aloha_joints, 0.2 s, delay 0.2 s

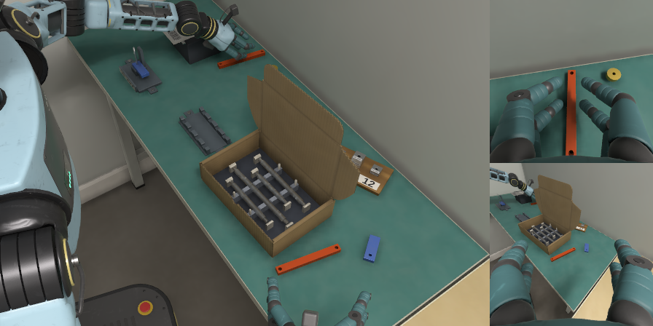R joints -7 36 41 113 -77 90 -147, 424 -339 1086, 52 77 -38, 85 -52 10, 112, tips 19 -66 131, 19 66 131, -19 66 131, -19 -66 131. L joints 31 62 -45 68 57 -25 104, 613 522 854, 74 11 -67, 10 -99 -6, 24, tips 18 20 131, 19 -20 131, -19 -20 131, -19 20 131. Torso joints 733. Base. Camera 232 -585 1777, 20 59 -78, 94 -33 -1
[0.544, 1.079, -0.792, 1.195, 0.989, -0.433, 1.810, 0.22, 0.018, 0.020, 0.131, 0.019, -0.020, 0.131, -0.019, -0.020, 0.131, -0.019, 0.020, 0.131, -0.120, 0.631, 0.707, 1.980, -1.344, 1.579, -2.568, 1.00, 0.019, -0.066, 0.131, 0.019, 0.066, 0.131, -0.019, 0.066, 0.131, -0.019, -0.066, 0.131, 0.733, 0.000, 0.000, 0.000]

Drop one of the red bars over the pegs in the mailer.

[0.542, 1.016, -0.805, 1.107, 0.998, -0.381, 1.762, 0.13, 0.019, 0.015, 0.131, 0.019, -0.014, 0.131, -0.019, -0.014, 0.131, -0.019, 0.016, 0.131, -0.120, 0.631, 0.708, 1.980, -1.344, 1.579, -2.568, 1.00, 0.019, -0.066, 0.131, 0.019, 0.066, 0.131, -0.019, 0.066, 0.131, -0.019, -0.066, 0.131, 0.733, 0.000, 0.000, 0.000]
